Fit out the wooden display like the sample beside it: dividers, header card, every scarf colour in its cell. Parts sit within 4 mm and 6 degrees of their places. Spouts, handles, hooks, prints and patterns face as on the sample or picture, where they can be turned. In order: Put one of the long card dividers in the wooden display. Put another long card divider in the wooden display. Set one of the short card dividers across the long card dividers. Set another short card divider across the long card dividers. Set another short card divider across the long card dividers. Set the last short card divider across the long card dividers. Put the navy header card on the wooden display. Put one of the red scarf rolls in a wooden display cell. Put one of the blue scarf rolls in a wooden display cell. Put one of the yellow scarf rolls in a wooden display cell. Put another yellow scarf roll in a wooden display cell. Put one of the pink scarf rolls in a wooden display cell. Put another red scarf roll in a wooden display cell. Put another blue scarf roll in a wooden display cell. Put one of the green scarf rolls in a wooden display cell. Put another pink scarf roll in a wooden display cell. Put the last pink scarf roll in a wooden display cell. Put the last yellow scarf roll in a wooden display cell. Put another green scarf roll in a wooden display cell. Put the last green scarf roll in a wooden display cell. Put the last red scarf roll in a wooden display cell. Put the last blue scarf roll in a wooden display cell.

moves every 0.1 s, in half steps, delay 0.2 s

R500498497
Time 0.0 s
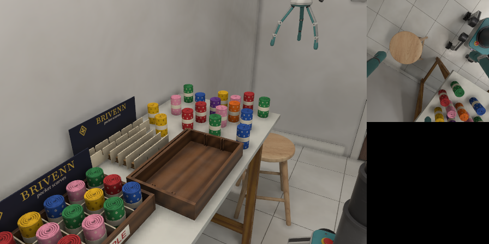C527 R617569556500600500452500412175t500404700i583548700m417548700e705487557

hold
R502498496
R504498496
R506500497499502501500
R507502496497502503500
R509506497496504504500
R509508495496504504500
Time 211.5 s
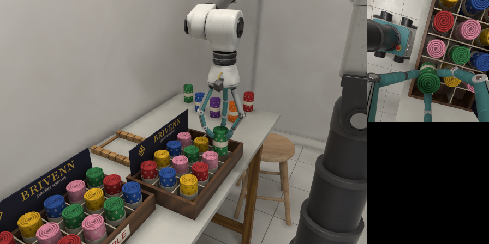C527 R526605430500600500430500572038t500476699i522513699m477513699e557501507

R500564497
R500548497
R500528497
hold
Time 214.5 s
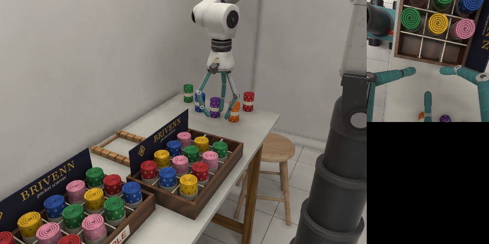C527 R528603465500600500437499578054t500466700i529517700m471517700e585494522

R469498640499512501500
R467498639499512501500
R466498637499512501500e521500503
R466498637500512500500
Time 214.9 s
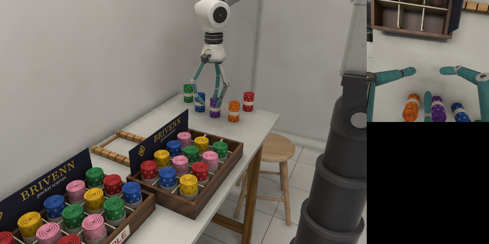C527 R524603489499600499443501582054t500466700i529517700m471517700e597494524

R464498636501512501500
R466500634500512503500
R467502633500512503500
R467502633499512501500
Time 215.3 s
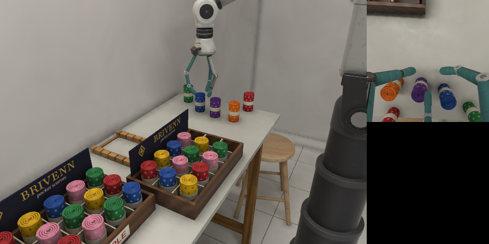C527 R518603512499600498448502586054t500466700i529517700m471517700e599494525

R467504630499512501500
R467506627499510501500
R470510624501510501500
R469514619501510501500
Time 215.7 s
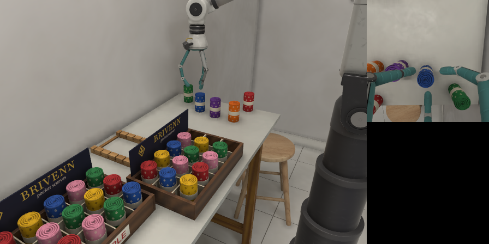C527 R512604535498600496454503589054t500466700i529517700m471517700e595498524

R473518609501510501500
R481524580501508501500
R488522551
R497516524
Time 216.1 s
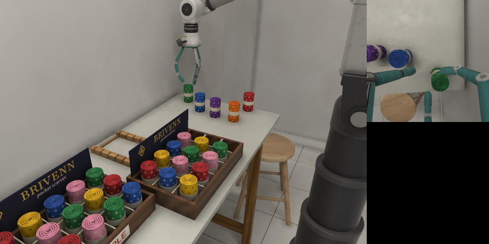C527 R507607555498600495459504591054t500466700i529517700m471517700e584504520

hold
hold
hold
R501496496
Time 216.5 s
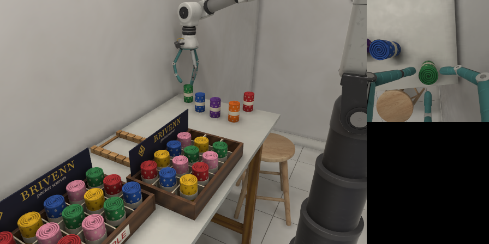C527 R505610563497600496461503592054t500466700i529517700m471517700e578508517

hold
hold
hold
R503494494
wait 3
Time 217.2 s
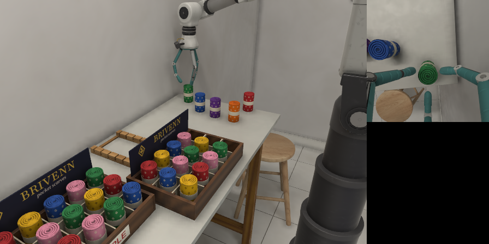C527 R505610563497600496461503592054t500466700i529517700m471517700e578508517

hold
R501502496
R503512494
R503526494
R503538494
R503538494
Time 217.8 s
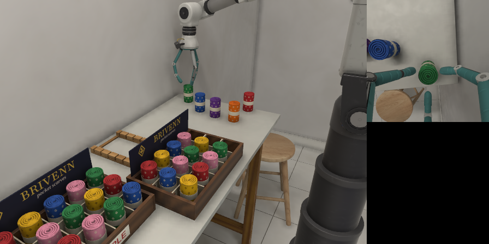C527 R505611563497600496461503592054t500466700i529517700m471517700e578509517

R501530493
hold
hold
hold
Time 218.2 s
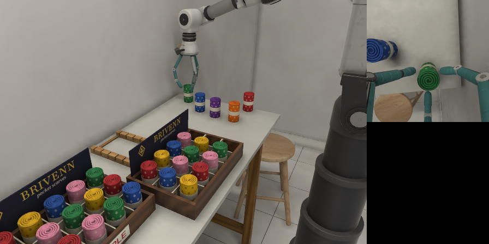C527 R505617562497600496461503592054t500466700i529517700m471517700e576513515

hold
Rt500506500i495497500m504497500
hold
Rt500506500i495497500m505497500
Rt500506500i495497500m505498500
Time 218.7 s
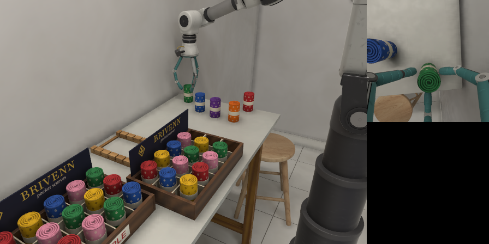C527 R505618562497600496461503592051t500468700i528516700m472516700e576513515

Rt500506500i495497500m505498500
Rt500502499i497499499m502499499
Rt500507498i491495497m509495497
Rt500512496i484491495m516491495
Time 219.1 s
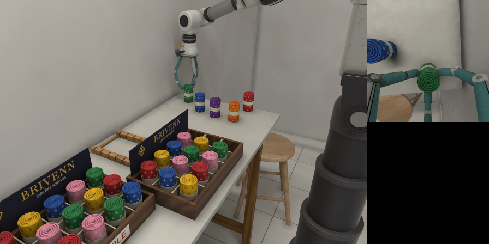C527 R505618562497600496461503592040t500475700i524513700m476514700e576513515

Rt500514496i481489494m519489494
R501496496
R501490496
R501478496
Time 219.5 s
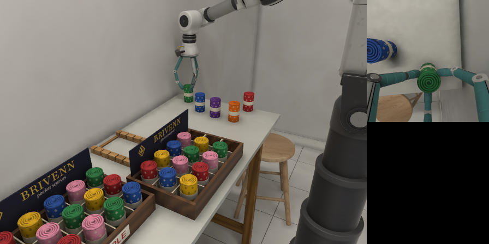C527 R505618562497600496461503592038t500477699i523513700m477513699e576513515

R502456491499502501500
R505428483499506501500
R508410461500514500500
R510402433500524500500e564424534
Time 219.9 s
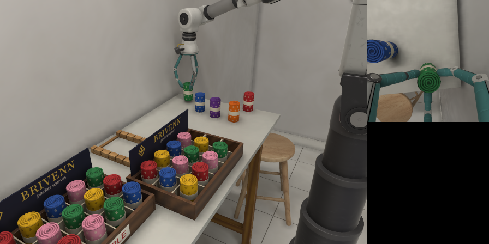C527 R505615562497600496462503592038t500477699i523513700m477513699e577512516

R513410403500534500500i481490493
R515426383499544499500
R518444372499550499500
R517460366499552499500
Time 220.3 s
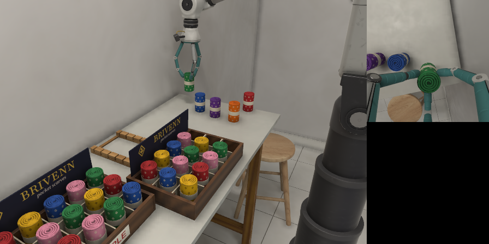C527 R506600551496600497475502597038t500477699i522513699m477513699e587500522

R517472363499554499500
R517478361497554500500i482490494m520490494
R517486358497554500500
R518492359499554499500
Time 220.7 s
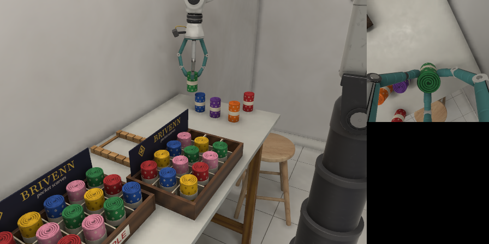C527 R509594530495600498505502600038t500477699i522513699m477513699e596492524

R518494359499556499500
R516496359499556499500
R516496359500556500500
R516498359500556500500e463484490
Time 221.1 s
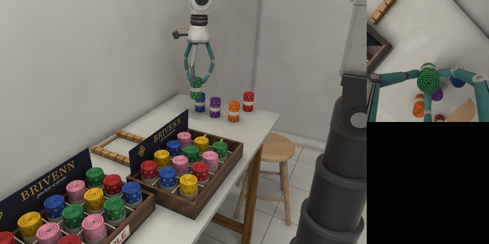C527 R512593510495600499531502595038t500477699i522513699m477513699e598490525

R516498359500556500500
R513498359499556499500
R500498361497556500500
R479502369497556500500
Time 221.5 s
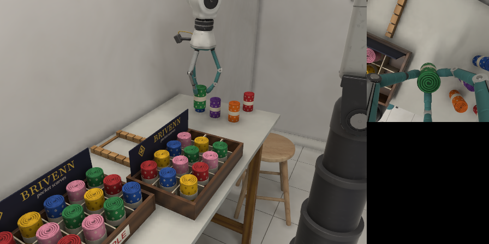C527 R514593484495600501562502578038t500477699i522513699m477513699e591487523

R463518387500550500500
R458544415499540499500
R465558446500526500500e437532471
R480556471
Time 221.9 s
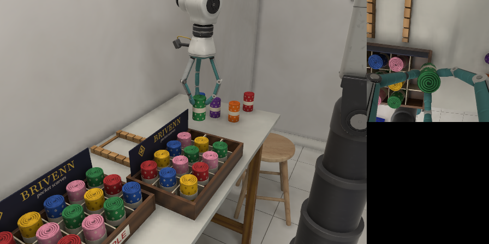C527 R511594464495600502583503556038t500477699i522513699m477513699e577488519

R492538488500506500500i481491494m520491493
hold
hold
R501500499500500503500
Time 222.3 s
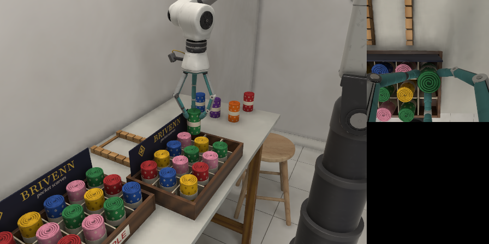C527 R507603459496600502588502548038t500477699i522513699m477513699e568493514

hold
hold
hold
hold
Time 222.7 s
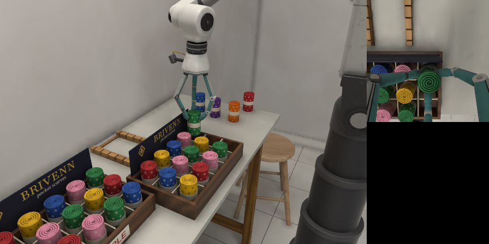C527 R507603459495600502588503548038t500477699i523513699m477514699e568494514

hold
R500498497
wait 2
R500512497503502497500
R497528497503504494500
R497552497
R496566499
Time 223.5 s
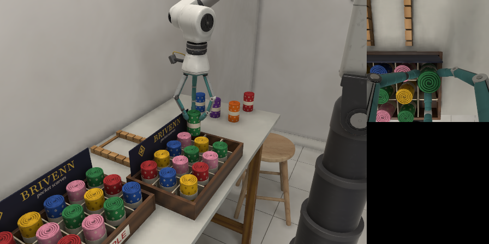C527 R507604459496600503588502548038t500477699i523513699m477514699e568494514

R500564497
R503548497
R503528497
hold
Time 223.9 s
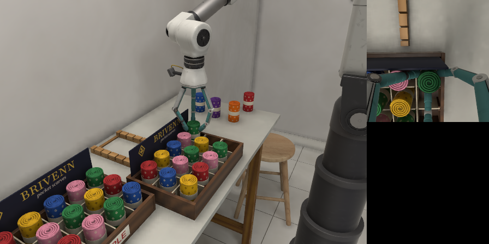C527 R507614459498600503588500547038t500477699i523513699m477514699e564500512

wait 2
Rt500506499i490496498m510495498
Rt500499500i500500501m500500501
Ri501500500m499500500
Rt500498500i501500500m499501500
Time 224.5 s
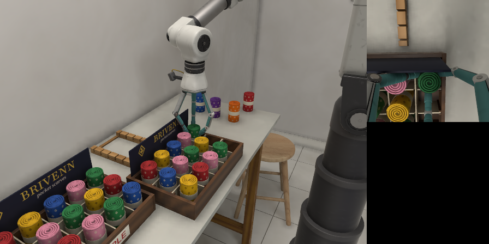C527 R507617459497600503588501547039t500477699i523514700m477514699e564502511

Rt500498500i501501499m498501499
Rt500497500i502501500m498501500
Rt500493500i505503500m495502500
Ri503502500m497501500
Rt500496500
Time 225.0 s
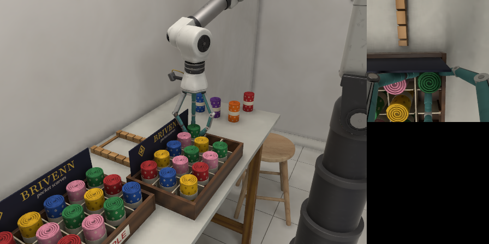C527 R507617459498600503588501547045t500473699i526515699m474516699e564502511

hold
R500490497t500499500
R500478497
R506456505500502500500
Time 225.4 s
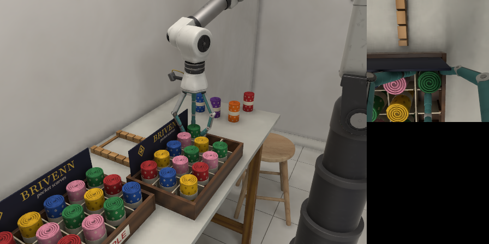C527 R507617459498600503588501547053t500467699i529517699m472517699e564502511

R518432516500508500500
R537428540500518500500e558452534
R562446565500528500500
R581472589499538499500
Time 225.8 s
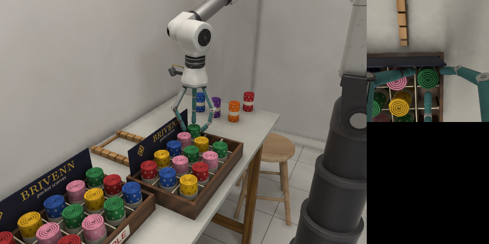C527 R508612460498600503589501545054t500467699i529517699m472517699e566499513

R590488603499542499500
R591496608499544499500
R589498610499544499500
R589498610499544499500e637494523
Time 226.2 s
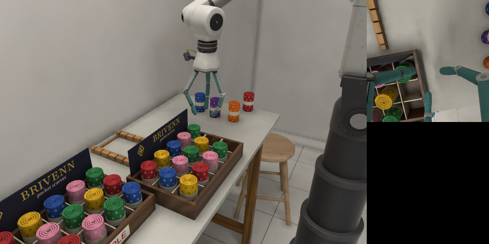C527 R517605471498600503595501531054t500467699i529517699m472517699e583494521

R589498610499544499500e638490516
R588498608499544499500
R589498607499544499500
R589500607499544499500
